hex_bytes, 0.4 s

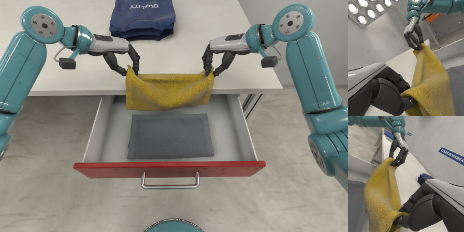R 108 345 394, -24 97 0, -83 -20 52, 1, tips 14 34 125, 19 50 125, 3 51 126. L -131 345 392, 24 97 1, -82 21 -54, 3, tips 16 -39 123, 22 -58 125, 4 -57 125. Base. Head 0 56. Camera 1219, 0 83 56, 100 0 0

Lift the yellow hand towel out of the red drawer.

78383C83E800800800FFF8008008008008008008008008007867C883D800800800FFF800800800800800800800800800800800800800800
